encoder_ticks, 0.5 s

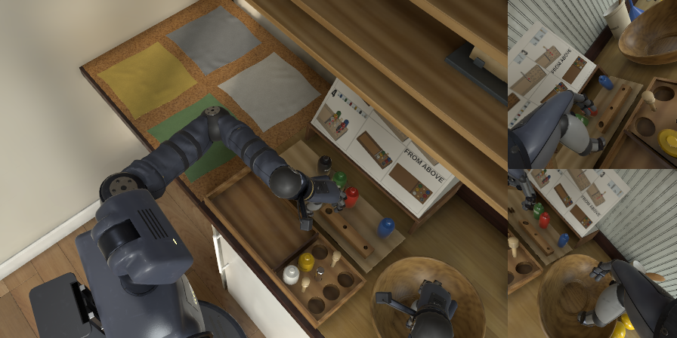R joints 83 60 -62 98 -95 76 -172, 574 -275 203, 0 0 -100, 87 50 0, 69, tips 15 5 124, 24 89 125, 6 89 126, -10 40 66, -21 39 59. L joints 78 29 -67 115 49 -96 63, 526 51 148, 5 3 -100, -98 19 -4, 52, tips 15 -13 124, 24 -80 125, 6 -80 125, -10 -40 66, -22 -39 60. Torso joints 702. Base. Camera 113 -374 1332, 22 45 -87, 90 -44 0
2993,2726,1344,3167,965,2909,86,69,15,5,124,24,89,125,6,89,126,-10,40,66,-21,39,59,2932,2376,1282,3356,2601,955,2761,52,15,-13,124,24,-80,125,6,-80,125,-10,-40,66,-22,-39,60,702,0,0,2048

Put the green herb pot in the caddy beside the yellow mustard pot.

2994,2726,1344,3167,966,2910,86,70,15,5,124,24,88,125,6,89,126,-10,40,65,-21,39,59,2943,2414,1296,3187,2595,982,2759,55,15,-13,124,24,-82,125,6,-81,125,-10,-40,66,-21,-39,59,702,0,0,2048
